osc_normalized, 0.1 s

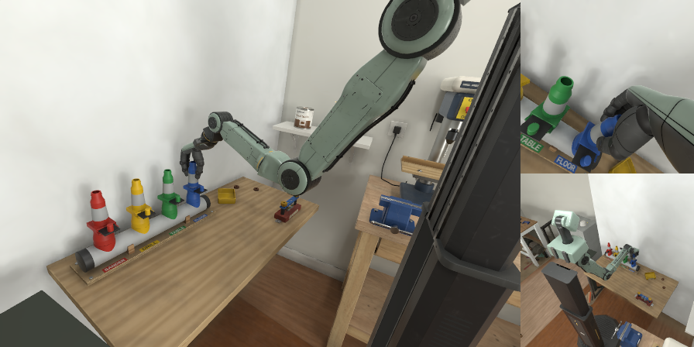R 709 -144 205, 1 -3 -100, 98 -18 1, 28, tips 19 32 148, 31 79 150, 8 80 150, -13 52 68. Base. Camera 120 588 610, 35 -85 -38, -90 -41 10

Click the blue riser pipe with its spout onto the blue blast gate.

[0.000, 0.002, -0.036, 0.000, 0.000, 0.000, 0.77, 0.000, 0.000, 0.000, 0.000, 0.000, 0.000, 0.000, 0.000, 0.000, 0.000, 0.000, 0.000, 0.000, 0.000, 0.000]
